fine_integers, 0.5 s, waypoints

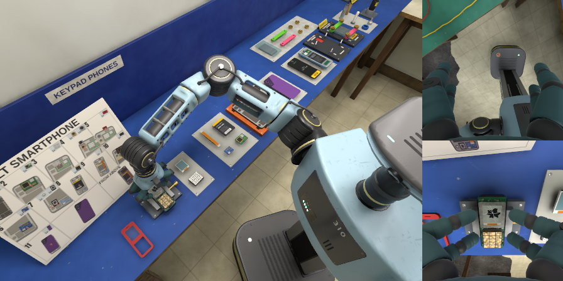R 512 -266 855, 0 0 -100, -87 -50 0, 37, tips 19 -26 111, 19 27 111, -19 27 111, -19 -27 111. L 363 194 1124, 0 0 -100, 0 -100 0, 112, tips 19 66 131, 19 -66 131, -19 -66 131, -19 66 131. Base. Camera 434 82 1600, -17 -53 -83, -96 28 2
51211,-26639,85546,-27181,15671,-19,3709,1856,-2637,11106,1857,2692,11139,-1857,2713,11143,-1857,-2676,11129,36298,19374,112387,31410,8,-37,11170,1857,6611,13104,1857,-6608,13104,-1857,-6608,13104,-1857,6615,13101,0,0,0

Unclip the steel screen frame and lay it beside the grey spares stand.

51283,-26658,84752,-27223,15687,3,2870,1856,-2137,10906,1857,1892,10839,-1857,1913,10843,-1857,-1876,10829,36292,19421,112380,31406,8,-35,11170,1857,6611,13104,1857,-6608,13104,-1857,-6608,13104,-1857,6615,13101,24,2,3
